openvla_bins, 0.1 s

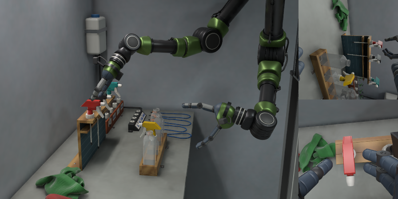R -208 -19 1486, -54 78 31, 15 -28 95, 45, tips 0 -32 145, 12 29 146, -12 30 146. L 154 91 1329, -90 32 31, -34 -94 -2, 126, tips 0 75 145, 12 -74 147, -12 -74 147. Base. Camera 712, 0 -96 -28

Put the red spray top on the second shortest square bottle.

125 131 130 128 128 128 80 128 131 128 128 124 128 128 123 128 128 128 128 128 128 128 255 128 128 128 128 128 128 128 128 128 128 128 128
